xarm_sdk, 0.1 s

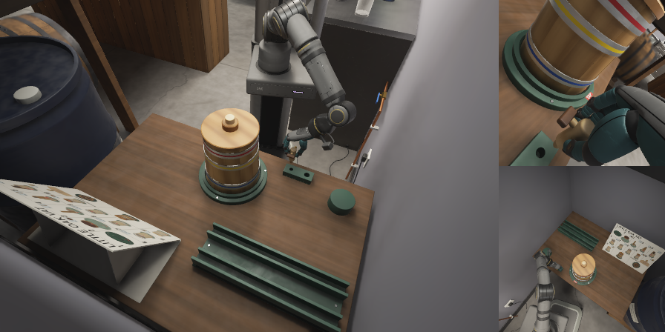R 499 105 880, 7 -2 -100, -24 -97 0, 14, tips 13 27 104, 20 53 105, 5 52 105. Base. Camera 1113 24 1557, -62 -7 -78, -13 99 2
arm.set_servo_cartesian([498.5, 104.9, 880.0, -180.0, -4.3, -14.2])
arm.set_gripper_position(143)
arm.move_thumb(12.9, 26.6, 104.0)
arm.move_index(20.4, 53.2, 105.2)
arm.move_middle(4.6, 52.4, 104.6)
base.move(0.0, 0.0, 0.0)

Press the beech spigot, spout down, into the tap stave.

arm.set_servo_cartesian([472.1, 86.5, 895.1, -180.7, -22.6, -14.6])
arm.set_gripper_position(0)
arm.move_thumb(14.7, 40.9, 99.3)
arm.move_index(19.1, 45.8, 103.2)
arm.move_middle(4.9, 46.0, 101.9)
base.move(0.0, -0.1, 0.0)
